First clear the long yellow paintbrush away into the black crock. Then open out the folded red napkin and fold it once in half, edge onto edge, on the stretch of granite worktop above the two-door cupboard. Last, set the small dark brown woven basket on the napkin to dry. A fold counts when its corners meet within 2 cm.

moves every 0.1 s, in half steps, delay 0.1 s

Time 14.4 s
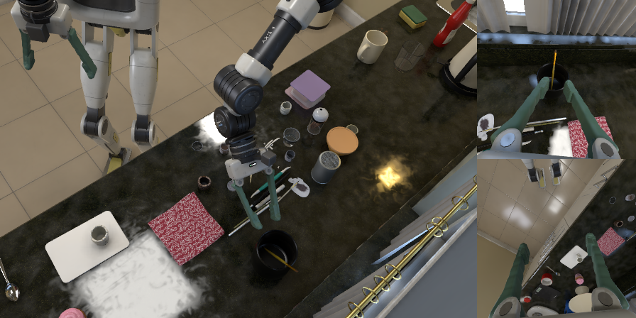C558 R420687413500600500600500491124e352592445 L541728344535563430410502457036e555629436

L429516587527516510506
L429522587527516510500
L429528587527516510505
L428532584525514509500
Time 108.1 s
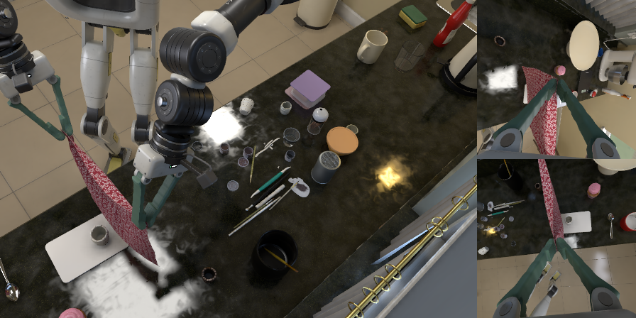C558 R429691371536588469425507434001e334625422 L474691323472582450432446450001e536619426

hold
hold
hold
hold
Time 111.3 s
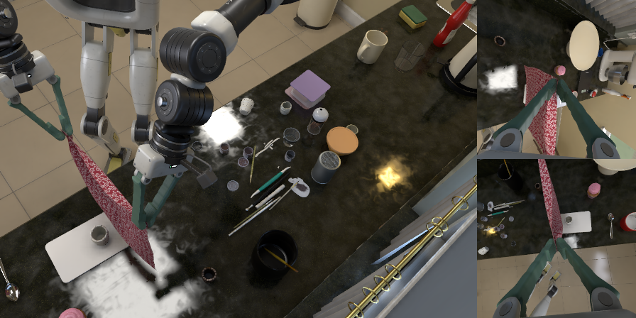C558 R429691371536588469425507434001e334625422 L474691323472582450432446450001e536619426

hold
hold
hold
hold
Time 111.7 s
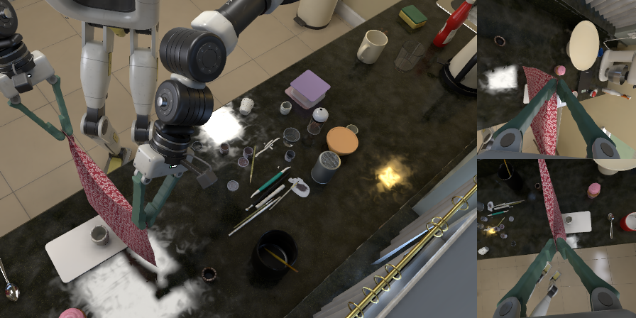C558 R429691371536588469425507434001e334625422 L474691323472582450432446450001e536619426

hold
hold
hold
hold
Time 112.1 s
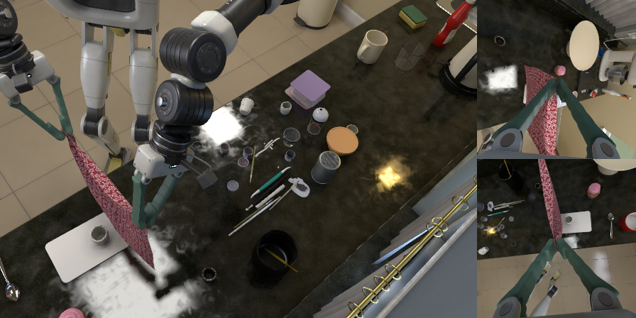C558 R429691371536588469425507434001e334625422 L474691323472582450432446450001e536619426

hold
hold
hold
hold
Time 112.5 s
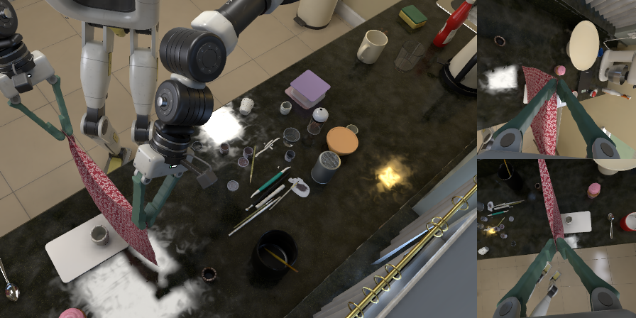C558 R429691371536588469425507434001e334625422 L474691323472582450432446450001e536619426

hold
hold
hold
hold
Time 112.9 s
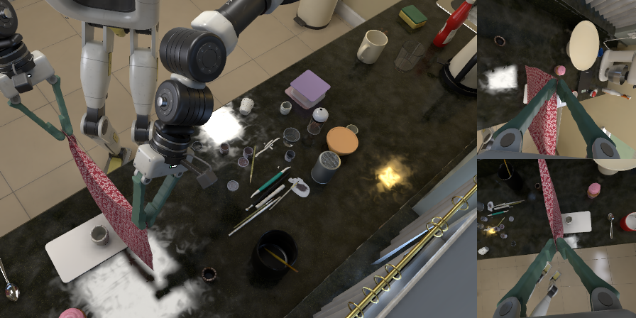C558 R429691371536588469425507434001e334625422 L474691323472582450432446450001e536619426

R503510504 L504506502
R506522506 L506512506
R511526508501500498500 L511514510
R516522513 L514512512503500499500
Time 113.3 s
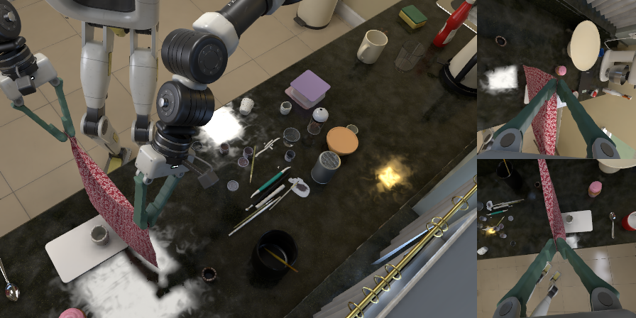C558 R430694372536588469425508434001e334626421 L475692324472582450432446450001e536619426

R520518517501498498500 L521510516
R525514522 L523510521504500497500
R530512525504500497500 L528512524505500498500
R532512526 L530512525506500497500
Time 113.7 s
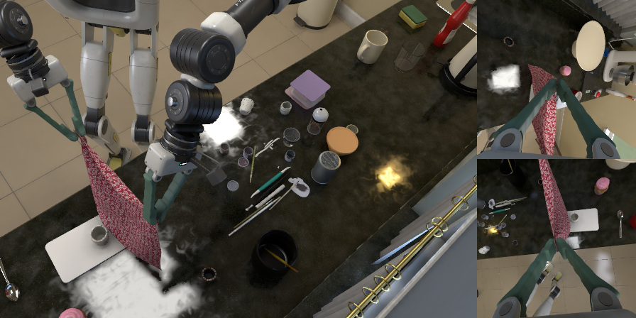C558 R435697376537588471426509433001e336629420 L479695328473584452431449449001e540620428

R533518527502500496500 L533520527506500497500
R536526530502498496500 L534526529507500495500
R539534534502498496500 L540536532510500494500
R542540536502498496500 L540544535512500495500
